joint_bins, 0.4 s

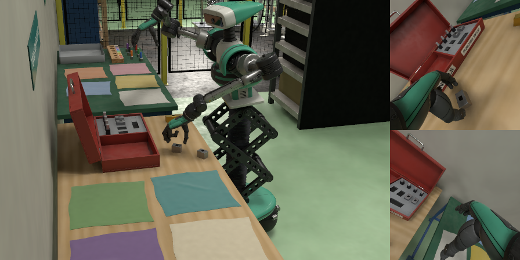R joints 111 29 -62 102 -108 109 -115, 480 -50 376, 0 0 -100, 100 0 0, 96, tips 15 -12 123, 21 106 124, 4 106 125, -13 107 122, -28 104 102. L joints 42 112 -59 117 119 -27 -32, 394 432 56, 0 0 -100, -91 41 0, 59, tips 15 -10 124, 24 -84 126, 6 -84 126, -10 -40 66, -21 -39 60. Torso joints 229. Base. Camera 697 2282 951, -19 -89 -41, -98 19 2

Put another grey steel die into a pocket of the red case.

128 128 128 128 128 128 128 255 128 128 128 128 128 128 128 128 128 128 128 128 128 128 128 130 122 120 123 131 130 115 159 128 128 128 128 128 128 128 128 128 128 128 128 128 128 128 128 128 128 128
